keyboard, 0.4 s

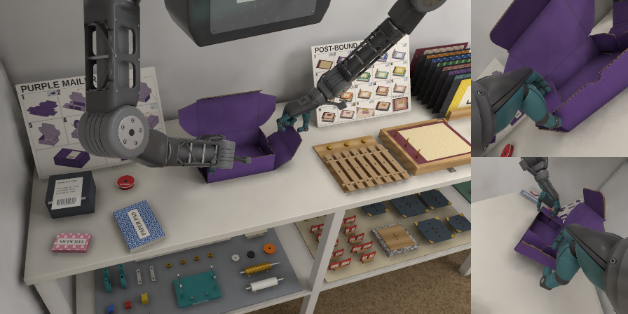R 208 818 1061, -19 98 -5, -96 -20 -21, 27, tips 16 17 106, 16 76 107, 6 43 74, -10 40 66. L -59 834 933, -19 95 26, 16 29 -94, 65, tips 15 -6 125, 20 -85 125, 4 -86 125, -13 -79 122. Base. Camera 908, 2 66 75, 100 -3 0

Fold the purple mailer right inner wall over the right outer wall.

R> a1 f4 s1 x1 thumb 1 3 0 index 1 -2 0 L> x14
